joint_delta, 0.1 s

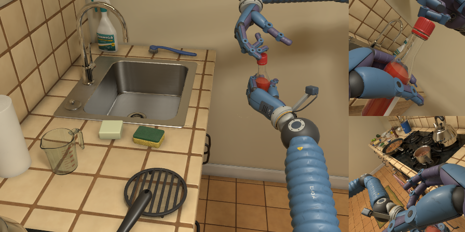R joints -56 117 65 94 -15 70 -170, 629 -304 390, -64 67 -39, 76 62 -19, 64, tips 15 -5 145, 19 96 145, 5 52 123, -9 31 70. L joints 72 14 -77 106 8 -26 148, 610 -360 261, -20 -98 -3, -98 21 -8, 15, tips 14 -29 146, 22 -65 141, 5 -53 142, -11 -58 137. Torso joints 386. Camera 754 532 747, 13 -81 -58, -99 -15 0

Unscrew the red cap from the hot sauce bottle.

R500500500500500500500552t501478494i504515497m501556519r500500500 L502500499500501500499485t504468494i499516496m500508497r500504499
